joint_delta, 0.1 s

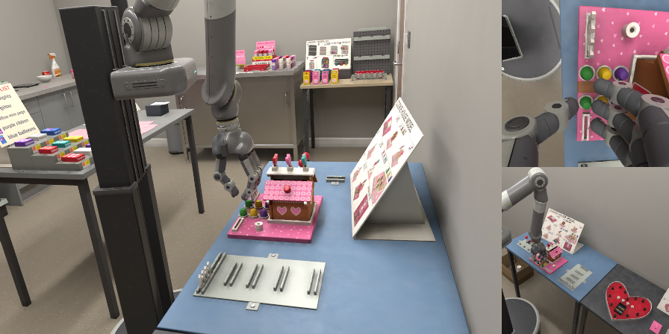R joints 44 49 3 142 4 -18 -22, 303 -187 87, 9 -2 -100, 96 -25 9, 16, tips 0 -21 176, 30 19 178, 0 19 178, -30 19 178. Torso joints 988. Base. Camera 411 -1261 546, -6 94 -34, 100 4 -9

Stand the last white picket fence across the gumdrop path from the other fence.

R583497492468424545465501t500500500i500500500m500500500r500500500
